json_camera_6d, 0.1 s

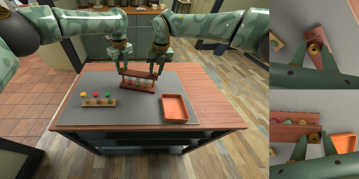R 105 -85 501, 0 67 74, 100 -4 4, 33. L -66 -112 528, 0 67 74, 77 -47 42, 34. Camera 1234, 0 -67 -75
{"right": {"position": [0.105, -0.085, 0.501], "rotation": [-0.051, -0.743, 0.668, 0.999, -0.036, 0.036], "gripper": 0.033}, "left": {"position": [-0.066, -0.112, 0.528], "rotation": [-0.634, -0.577, 0.515, 0.773, -0.471, 0.424], "gripper": 0.034}}

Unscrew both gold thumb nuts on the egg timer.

{"right": {"position": [0.104, -0.084, 0.502], "rotation": [0.173, -0.732, 0.659, 0.985, 0.131, -0.114], "gripper": 0.033}, "left": {"position": [-0.067, -0.112, 0.528], "rotation": [-0.440, -0.669, 0.598, 0.898, -0.327, 0.295], "gripper": 0.034}}
